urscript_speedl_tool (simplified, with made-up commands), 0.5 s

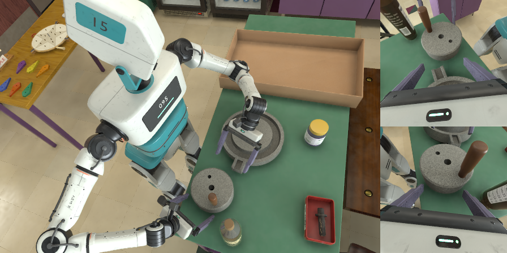R -155 1052 257, 44 74 50, 75 0 -66, 128. L -3 995 428, -42 77 -49, -76 0 65, 128. Base. Camera 1083, -15 84 52, 98 18 0

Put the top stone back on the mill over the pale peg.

right: speedl(in_tool([0.000, 0.000, 0.000, 0.00, 0.00, 0.00]), a=5)
right: rq_move(0)
left: speedl(in_tool([0.003, 0.000, 0.105, -0.03, -0.04, 0.02]), a=5)
left: rq_move(0)
set_base([0.000, 0.000, 0.000])
